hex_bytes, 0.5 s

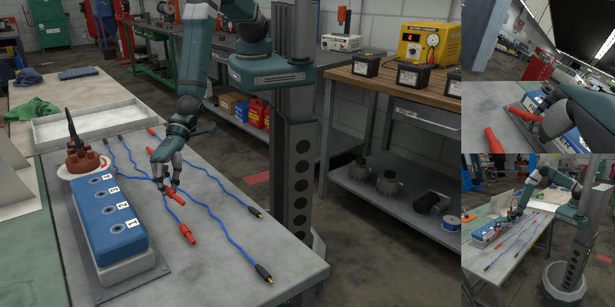R -182 464 734, 1 92 -38, -58 -31 -75, 4, tips 17 33 124, 16 60 124, 7 44 64. Base. Camera 1414, -2 45 89, 100 5 0

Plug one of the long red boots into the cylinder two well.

8207D87847F27336D7FFF80080080080080080080180E7F3800800800
